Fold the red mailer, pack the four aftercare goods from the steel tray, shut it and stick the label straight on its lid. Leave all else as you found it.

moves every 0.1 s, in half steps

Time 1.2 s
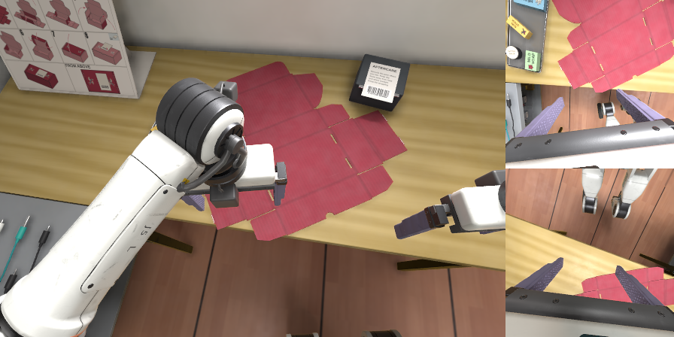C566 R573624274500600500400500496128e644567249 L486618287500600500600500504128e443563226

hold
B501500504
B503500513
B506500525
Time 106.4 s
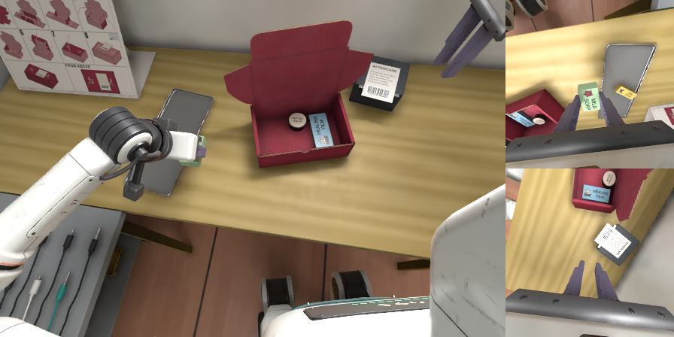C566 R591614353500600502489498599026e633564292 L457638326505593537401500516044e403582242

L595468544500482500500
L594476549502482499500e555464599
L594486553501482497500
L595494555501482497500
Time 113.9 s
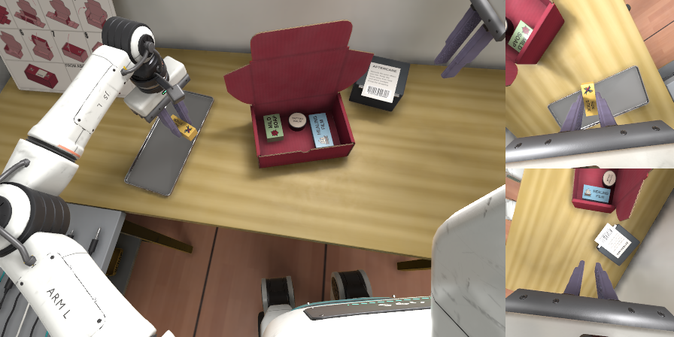C566 R592614353500600502489498599026e633564292 L449641342500600501445500417028e421578272

L613456482498460501500
L615470483497458499500e538474529
L620484486499458498500
L620494486499460498500
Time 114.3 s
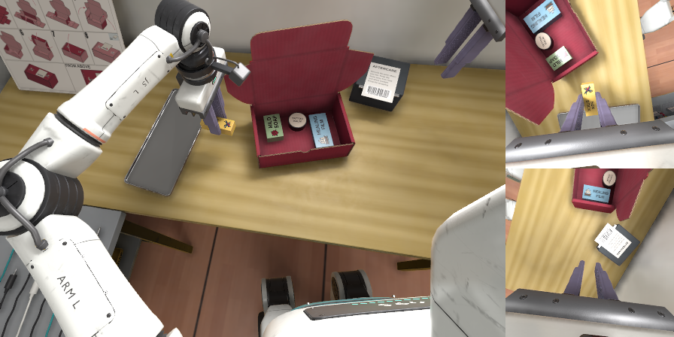C566 R592614353500600502489498599026e633564292 L474634338499600500473500404028e430573278

L621498488499460498500
L621500488500460500500
L622504490500462500500
L617516500499470498500
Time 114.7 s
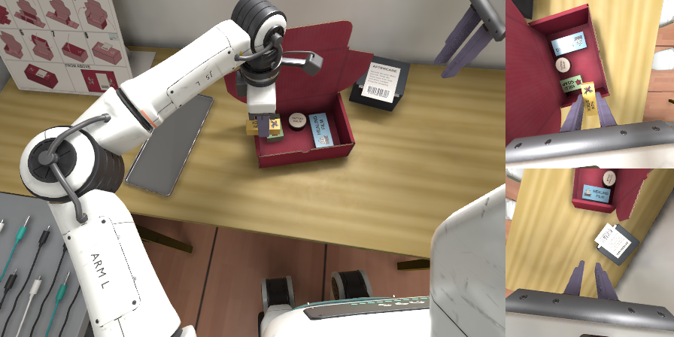C566 R592614353500600502489498599026e633564292 L501634335499600500502500400028e445570287

L605528508499482498500
L564528506499492498500
L522518503
hold
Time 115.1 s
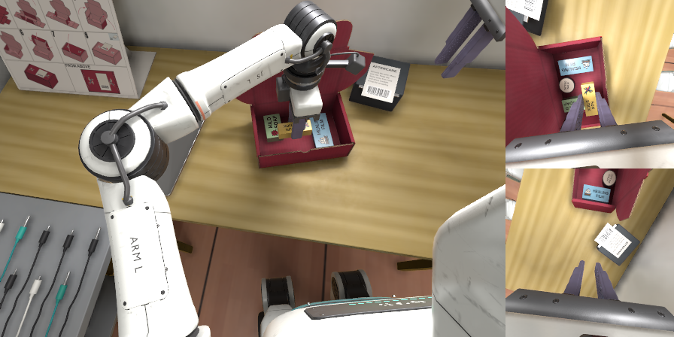C566 R592614354500600502489498599026e633564292 L516639336500600499511499401028e456573292

L498502501502500499500
hold
hold
L498530501
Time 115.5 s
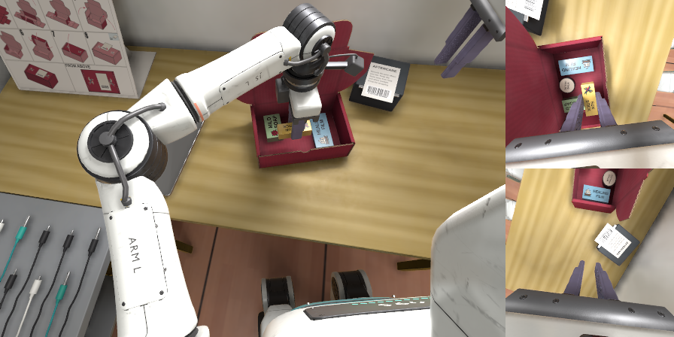C566 R592614353500600502489498599026e633564292 L516639336500600500511500401028e456573292

L498562501
L499574503
L501568502
L500550500
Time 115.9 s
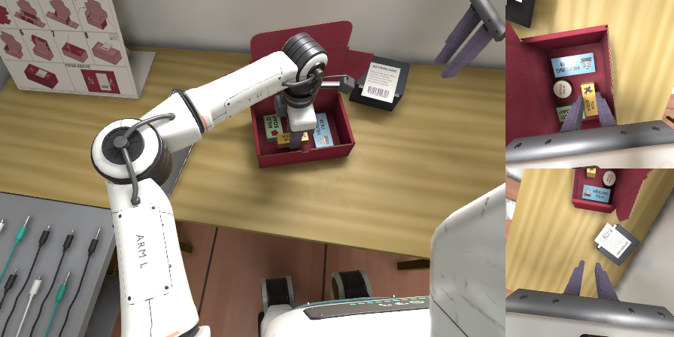C566 R592614354500600502489498599026e633564292 L516654337500600500511500401028e455580293

L500530500500502500507
L500514500
hold
hold
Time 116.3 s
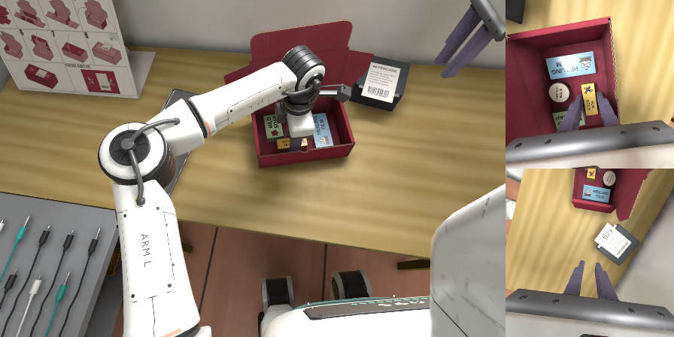C566 R592614353500600502489498599026e633564292 L516658337500600500510500400035e456582293

hold
hold
R489498504502500499500 L500450500
R477494506504500499500 L498402501500500500497
R471492508505500496500 L494386500500504500500
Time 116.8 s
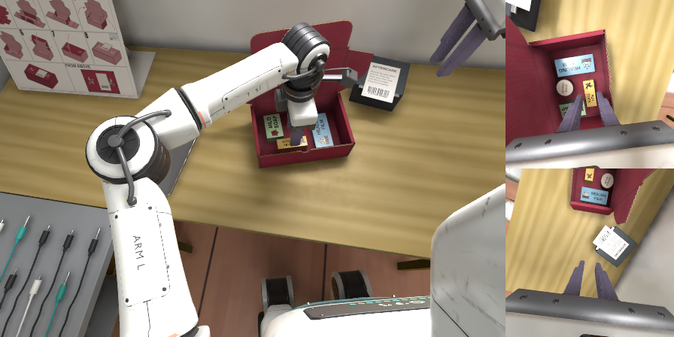C566 R588613354501600503489497599026e631564293 L516644337500600500509500400035e455577292

R470494511505500496500 L488398502498512501500
R470494511 L481426505497538503500
R471494508504500499500 L475454507496564506500
R471494508506500498500 L470468507494574507497
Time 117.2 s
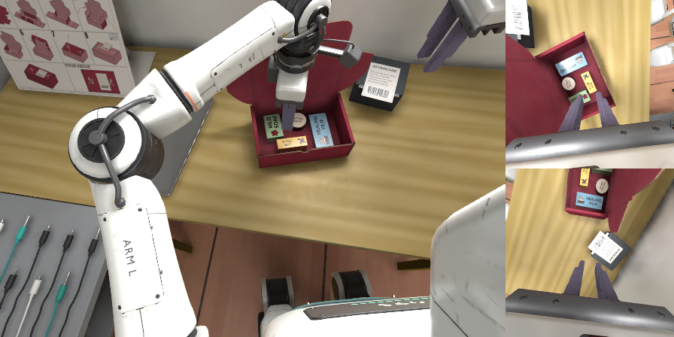C566 R582612357503600506489494599026e626562295 L511629338497600498475497403029e456570291

R472494510505502496500 L469472507494576507500
R472492510503502497500 L467474508494576507497
R474494510503500497500 L467474508494576507500
R474494510506500498500 L467472508494578507500
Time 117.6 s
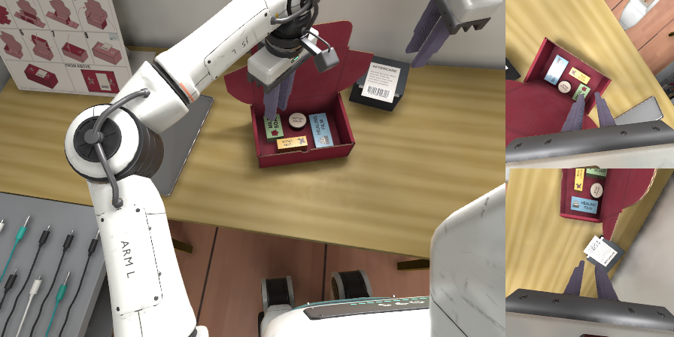C566 R576611359506599509490492599026e620561297 L504623340491600497427491433026e456568291

R471494508506500498500 L467472508494578507500
R471494508504500499500 L467472508493576505500e496470489
R472494510503500497500 L467472508493576505500e493466486
R472494510505500496500 L465472509496576506500e487478488
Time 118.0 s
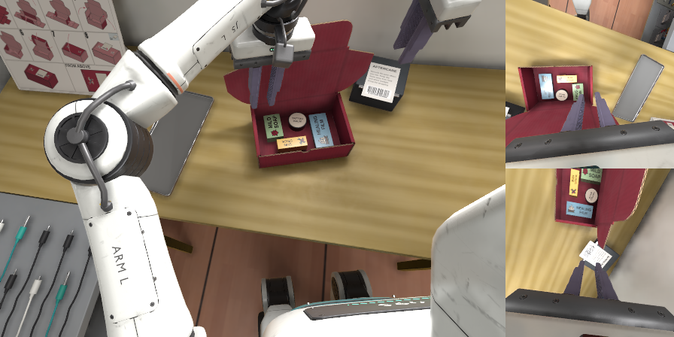C566 R570609361508599512490489599026e614560298 L497617341486599499402486484026e455562289

R471494508 L467474508496578506500e487478488
R471494508504500499500 L467472508493578505500e486474484
R472492510506500498500 L467472510493576505500e484480487
R472492510505500496500 L467474514494576507500
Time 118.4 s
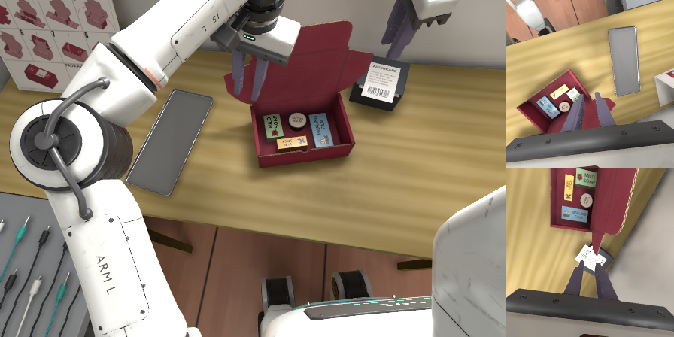C566 R563608363510598515490486598026e607559299 L489611344483598504411482541026e452558286

R471494508503500497500 L471478521494578507500
R472496510504500499500 L474482529494576507500
R474498510506500498500 L479486535493576505500
R476506509 L483490540493578505500
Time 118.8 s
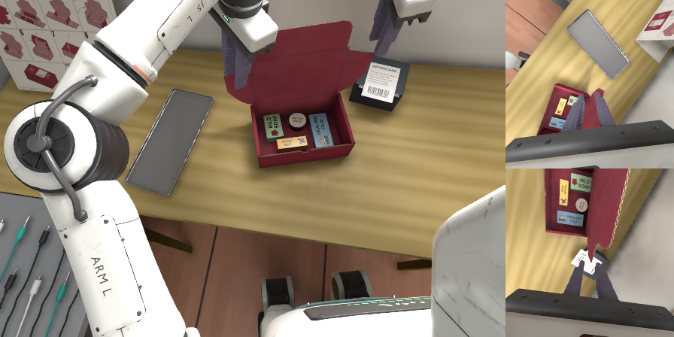C566 R557607365512598518489483598026e600558299 L484607350483598510449483584026e451558285

R477514508 L485496542496576506500
R485522505 L488516538498562505500
R494526502 L489534534497546503500
R500524500 L493532522499526503500
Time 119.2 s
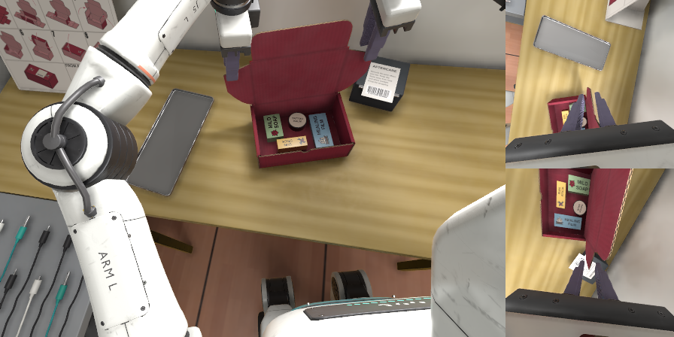C566 R555611366512598518489483598026e597560300 L482611357485598514486484598026e452561287

R502516499 L498520507
R502508499 L500508500
R500502500
hold
hold
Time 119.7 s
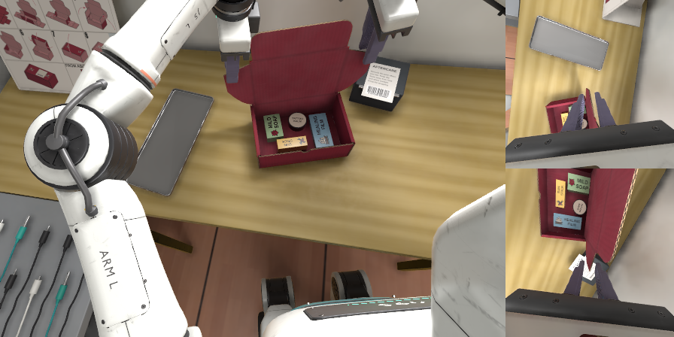C566 R555613366511598518489483598026e598561301 L481613359485598515490484598026e451562287

R499516498495500498500 L499516496493500498500
R497530499490498497492 L498530494489498498492
R498528501489498498500 L499528496487498498500
R500514500489500500474 L501514497491500499474
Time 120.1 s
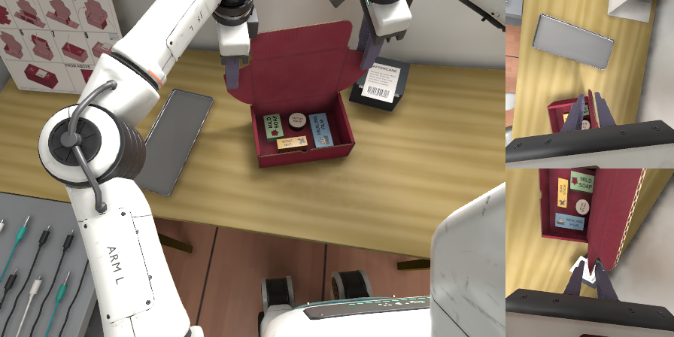C566 R555618366513598513488489599026e595564301 L481618358485599508489491599026e453565289

R500504500 L501504497496500499500
hold
hold
R499500498502504499500 L502500499500496500500
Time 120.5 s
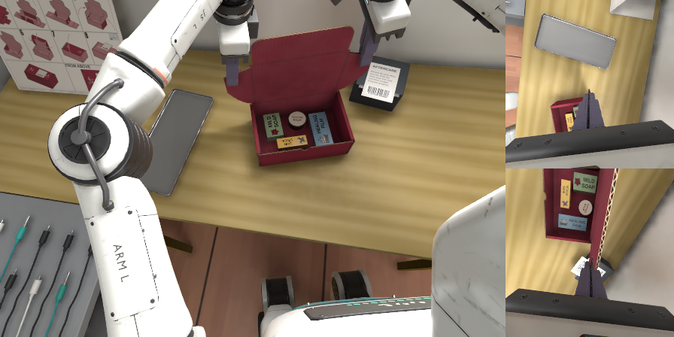C566 R555618366513599509489492599002e592565302 L481618357486599506489493599001e454565289

R498502490501526502500 L504500492499472498500
R498502482501552504500 L506502483501446496500
R495502474501574504500 L512502474501426496500
R489502470502588506500 L518502472500412494500
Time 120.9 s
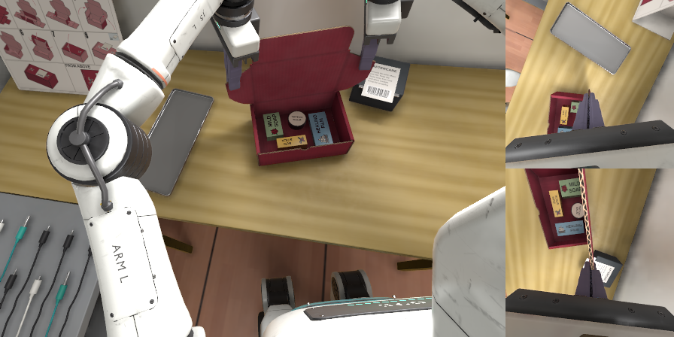C566 R555619362513599505523492597002e593565302 L482619354487599501455493589001e454565289

R482502468500596506500 L525502474500404494500
R476502468500600506500 L530502476500400494500
R471502472500602506500 L536502481500398494500
R466504478499600504500 L538502486500398494500e503496497
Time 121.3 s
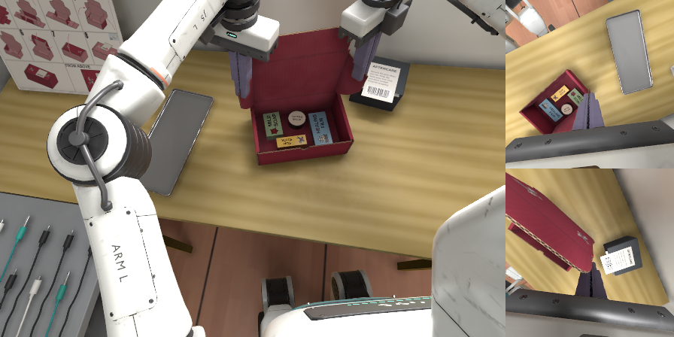C566 R550619356507600496583496556002e593565302 L488619349494600495407497536001e454565289

R467504484501590504500e497494497 L533502492502408493500e501492496
R472506487506576504500 L528504496504426494500
R482510485514548503500 L518510491514454497500
R493516481523522504500 L509516484523478500500
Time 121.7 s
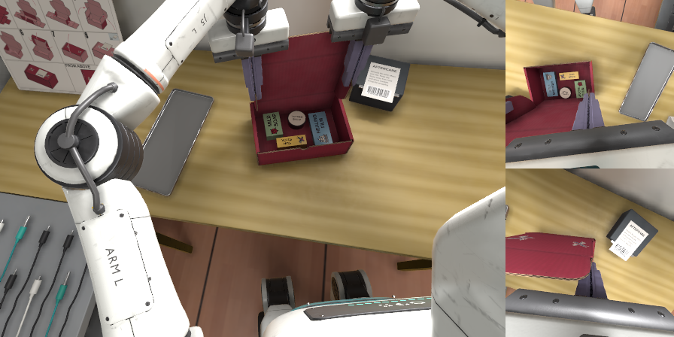C566 R545620353500600499600500504002e597563301 L494620347501600499402501482001e450564287

R500522477533506503500 L503522478531492504500
R503528473537502501500 L501526474536498504500
R503532473541500502500 L501532474541498506500
R506540475548500502500 L501538474547498506500
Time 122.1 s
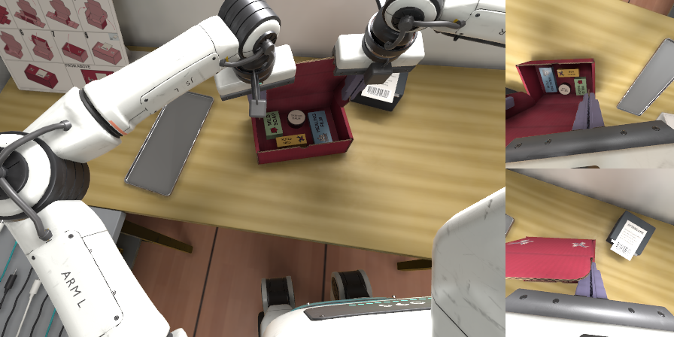C566 R545625347496596527600503501002e615560298 L495625341498596527402504479001e435563279

R506544475552500502500 L501544474550500507500
R506548476552502502500 L500546477550500509500
R506546481548502504500 L501544478548500508500
R505542485541500502500 L500540483539500507500
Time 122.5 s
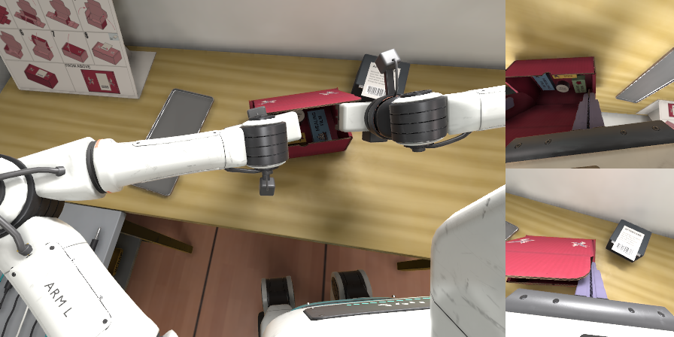C566 R545635342493578562600506504002e622560296 L495635336494577563402507482001e428566275

R504532492530500502500 L500530489530500506500
R501518497517502500500e480508509 L501516496516500503500
R502508499506502500500 L502506499504500501500
R500502500
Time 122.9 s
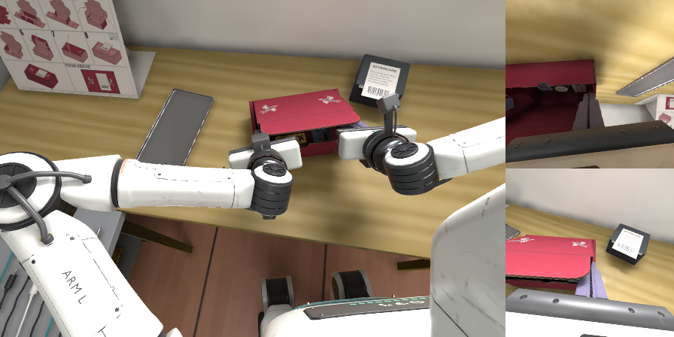C566 R545639340491567574600506506002e620563297 L495639335493566575402507484001e429571278

hold
hold
R500502500500502500518
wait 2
R500502500499502498500
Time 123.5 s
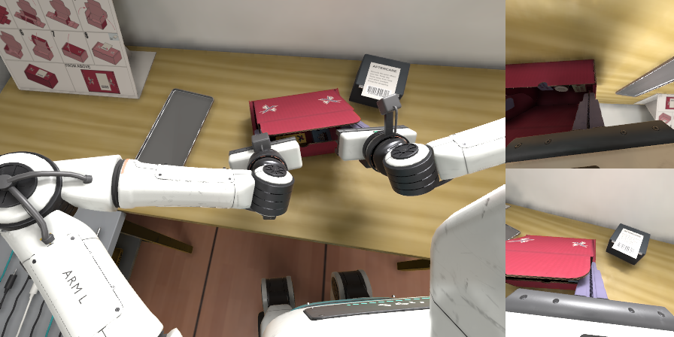C566 R546639340491567574600507506012e620563297 L496639335493566575402507484001e429571278

hold
hold
R507494491
R527482463
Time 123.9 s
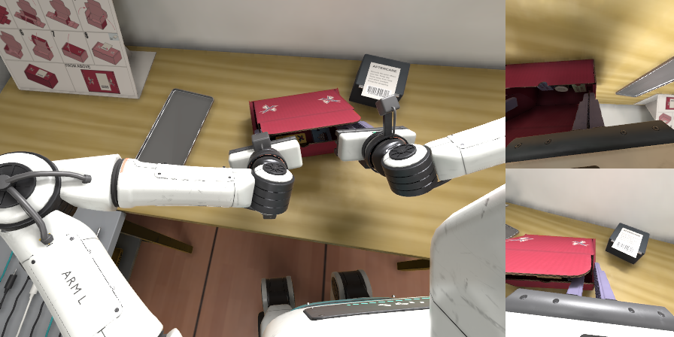C566 R546639340492567574600506505020e619563297 L496639335493567574402507484001e430571278

R547472447498496501508
R559464464492484503500e605480443
R554460480486470503500e637486416
R526456478479456506500e620486403
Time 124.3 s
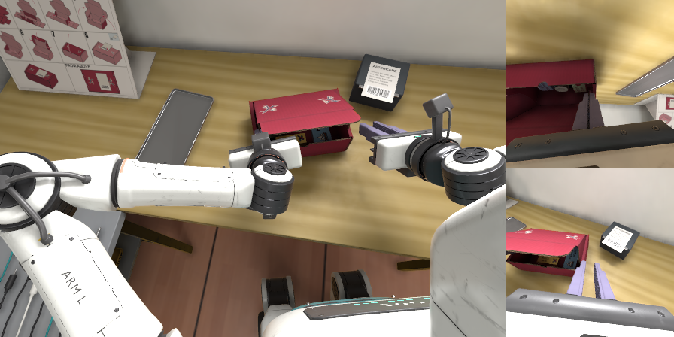C566 R557631331482571569598508517023e640559285 L496639335493567574402507484001e429571278

R498452471476448509500e594492408
R486446469476446509500e569506428
R486448469476446509500
R484448468476446509500e529530481
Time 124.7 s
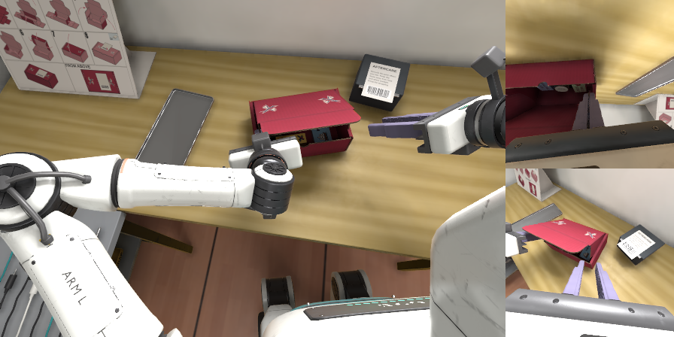C566 R556620325455578543584521551028e656560269 L496639335493567574402507484001e429571278

R475452467472440510500e508542516
R455460463468428512500e472532553
R433472463464420513500e433524586
R416486469463418516500e397526608
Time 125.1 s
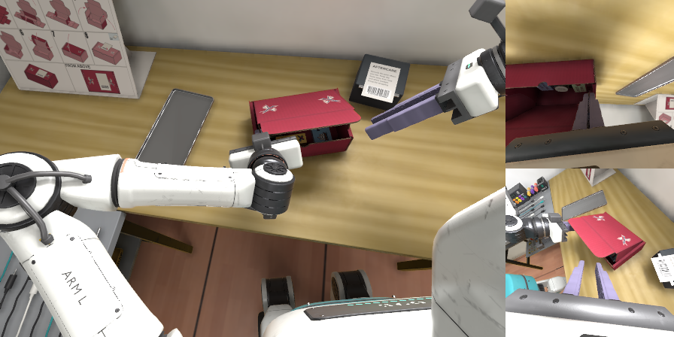C566 R546611318438578496547542578028e651567279 L496639335492567574402507484001e430571278

R412498475465420515500
R418502479469428514500
R426502484473438512500
R454510502484462508500
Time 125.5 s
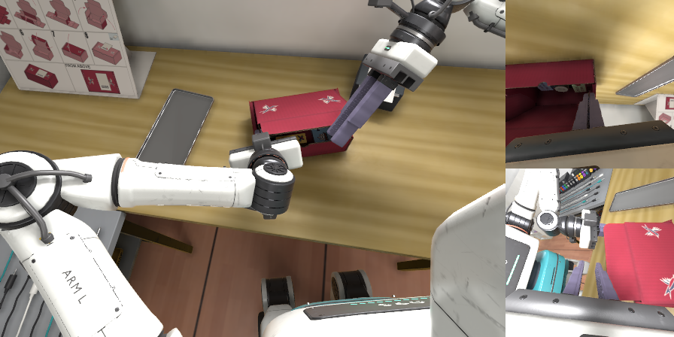C566 R529611313447564445497564577028e620575301 L496639335492567574402507484001e430570278

R481520518495486504500
R500522517
R502520506
R501522502
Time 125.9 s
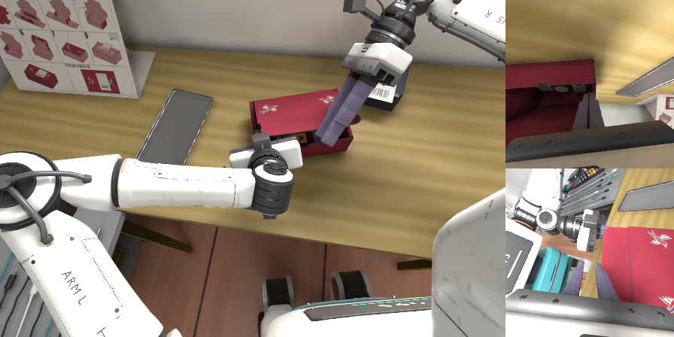C566 R526614315450561439491566575027e613578303 L496639335492567574402507484001e430571278

R502524499 L500500500500500500518
R501518502
hold
hold
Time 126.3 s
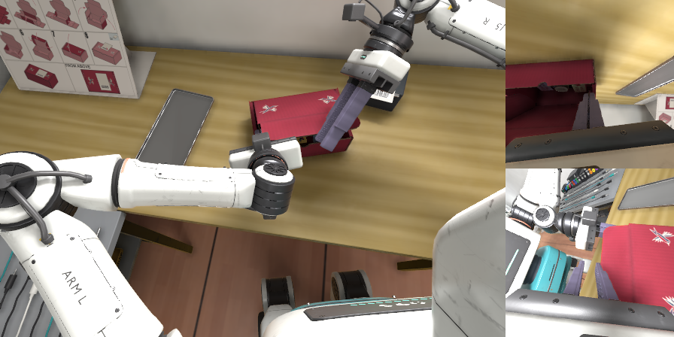C566 R526616314450562439491566575027e614579303 L496639335492567574402507484001e430571278

hold
R500506506
L497500497
L486490469
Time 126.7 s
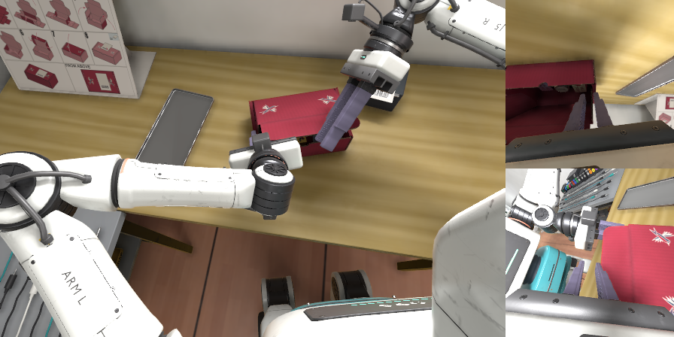C566 R526617314450562439491566575027e614579303 L496639334492567574402507484019e429570278

L471480445499500498480e465484464
L450484474494502496500
L432498525484506491500
L446512567469510486500
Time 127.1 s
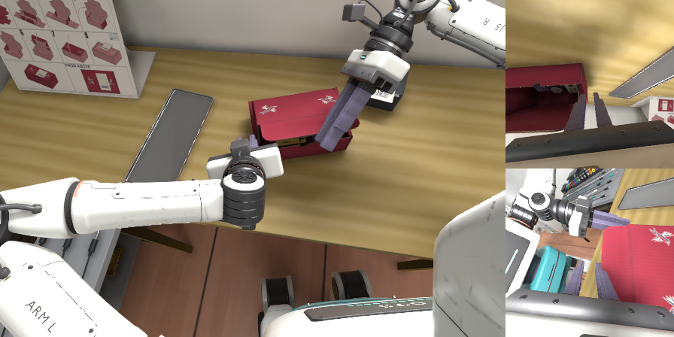C566 R526617314450562439491566575027e614579303 L486636330496571570402509485009e417570265

L471512589461514480500
L486508597462516478500
L487506594464516477500
L488508585467514480500
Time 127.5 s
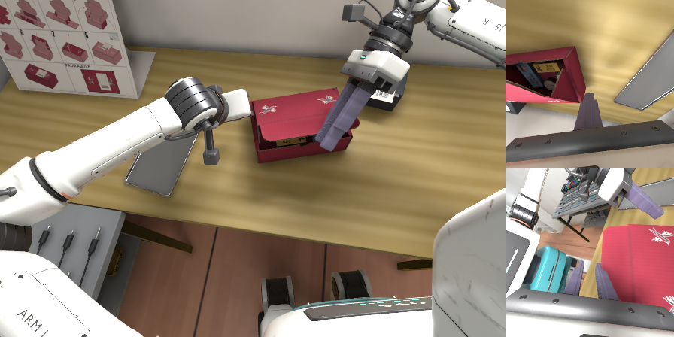C566 R526617314450562439491566575027e614579303 L481638350515587546403521491000e418571266

L491508576470512483500
L495510568473512484500
L521514563478512480500
L551520558485510478500
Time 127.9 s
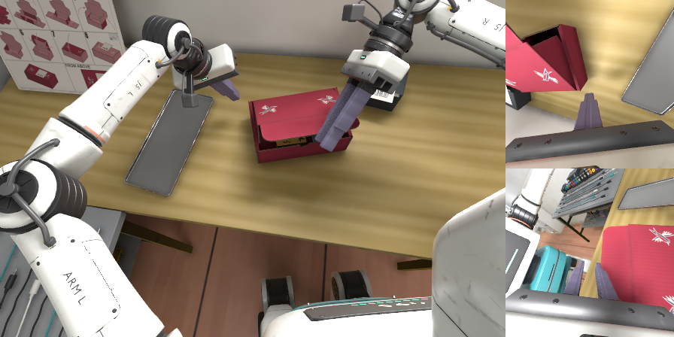C566 R526617314450562439491566575027e614579303 L482640365531592525406533495000e430576280

L579524541494508477500
L598524524500504477500
L605524515504504475500e530528517
L605524513506504475500
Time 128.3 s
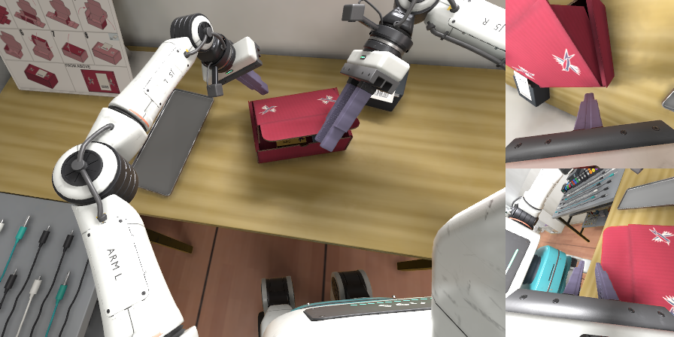C566 R526617314450562439491566575027e614579303 L499644371546586520412548498000e442584288

L594520500505502483500
L580512486
L548506485
L517502494
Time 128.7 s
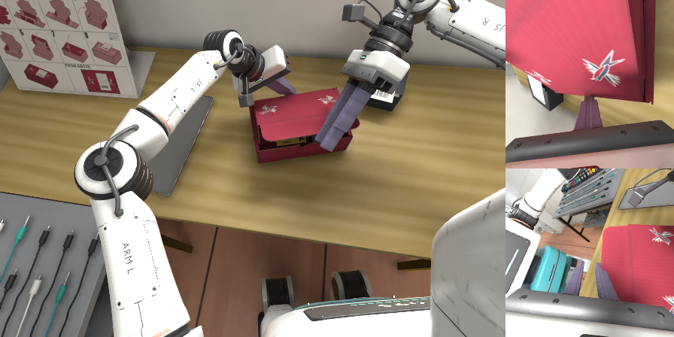C566 R526617314450562439491566575027e614579303 L518648370554581522417556500000e445587289

hold
hold
R504514505 L507502495497500499500
R506524504502500499500 L508502497
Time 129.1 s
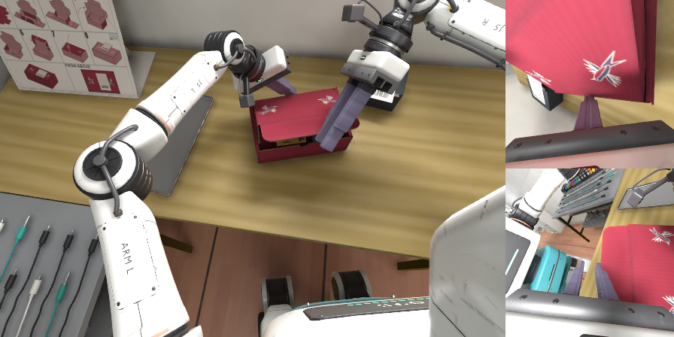C566 R526617314450562439491566575027e615580303 L518648370555581522417556500000e445586289

R508536505509496495500
R505546509518494491500
R504552516526494490500
R502552523533492490500e494482500
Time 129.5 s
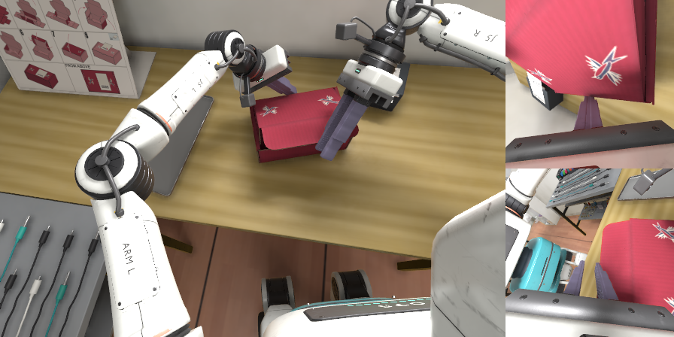C566 R527625312456569443489559580026e614580303 L518648370554581523417556500000e446587290

R501546532534492488500e489472498 L507502491
R499540532534494488500
R498536535535494490500
R497532537538496493500
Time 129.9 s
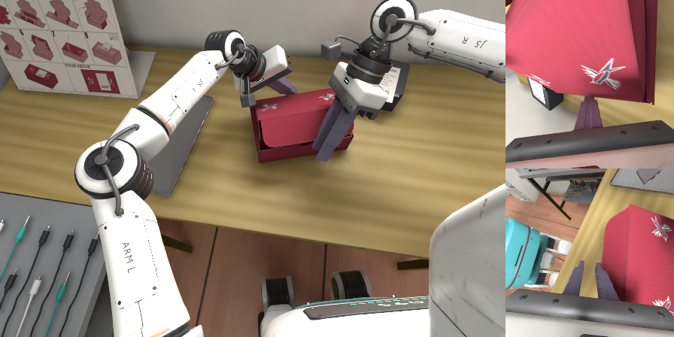C566 R527633317465583456488543590027e612575303 L519648370555581522417556500000e445587290

R498530541540496492500
R496528542540498492500
R497524544540498492500
R496522542536498493500
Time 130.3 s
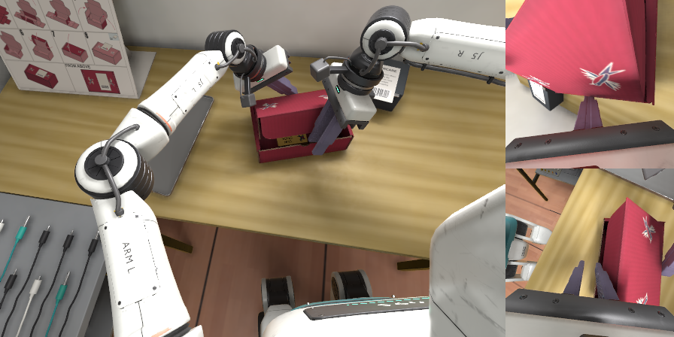C566 R527640326473595483488514598027e611571302 L519648370555581522417556500000e445587290

R500526528526500497500
R502532510517500500500
R506524498515500501500
R505512492516500503500
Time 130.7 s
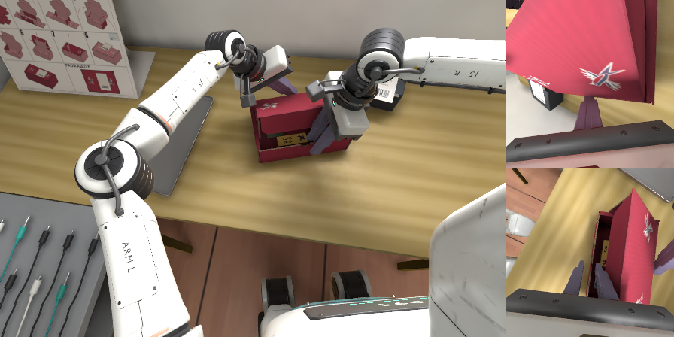C566 R527646328475597497487499599027e612569301 L519648370555581522417556500000e445586290

R504502492
hold
hold
L498468505
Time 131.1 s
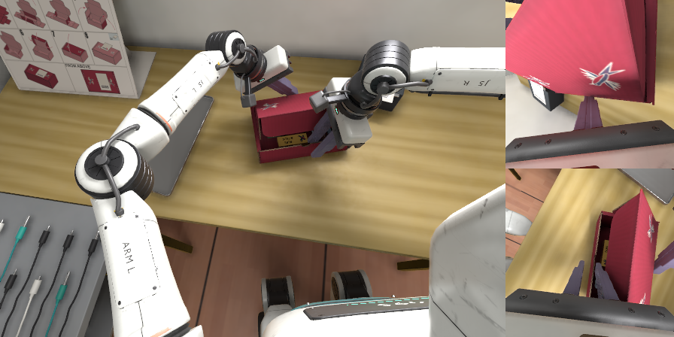C566 R527646327474596501487495599027e614568301 L519648370555581522417556500000e445587290

L493436509
L488424491494498500500
L492434467487498498500
L496442448486500497500
